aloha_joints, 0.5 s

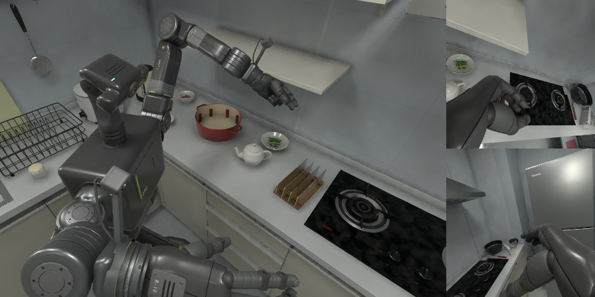R joints 80 77 -18 122 -107 77 -96, 409 -327 575, 67 54 -50, 74 -55 39, 96, tips 15 -12 123, 21 106 124, 4 106 125, -13 107 122, -28 104 102. L joints -3 142 29 114 -85 49 -21, 499 230 504, 73 -52 -44, -37 -85 37, 11, tips 15 -34 125, 21 -59 126, 4 -60 125, -9 -38 58, -21 -38 54. Torso joints 299. Base. Camera 385 -479 907, -11 74 -66, 98 17 3
[-0.058, 2.482, 0.507, 1.998, -1.478, 0.858, -0.373, 0.11, 0.015, -0.034, 0.125, 0.021, -0.059, 0.126, 0.004, -0.060, 0.125, -0.009, -0.038, 0.058, -0.021, -0.038, 0.054, 1.401, 1.342, -0.309, 2.123, -1.864, 1.346, -1.667, 1.00, 0.015, -0.012, 0.123, 0.021, 0.106, 0.124, 0.004, 0.106, 0.125, -0.013, 0.107, 0.122, -0.028, 0.104, 0.102, 0.299, 0.000, 0.000, 0.000]

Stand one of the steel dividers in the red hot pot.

[-0.097, 2.365, 0.440, 2.120, -1.429, 0.908, -0.224, 0.11, 0.015, -0.034, 0.125, 0.021, -0.059, 0.126, 0.004, -0.060, 0.126, -0.009, -0.038, 0.058, -0.021, -0.037, 0.055, 1.403, 1.341, -0.310, 2.123, -1.864, 1.347, -1.667, 1.00, 0.015, -0.012, 0.123, 0.021, 0.106, 0.124, 0.004, 0.106, 0.125, -0.013, 0.107, 0.122, -0.028, 0.104, 0.102, 0.299, 0.000, 0.000, -0.001]
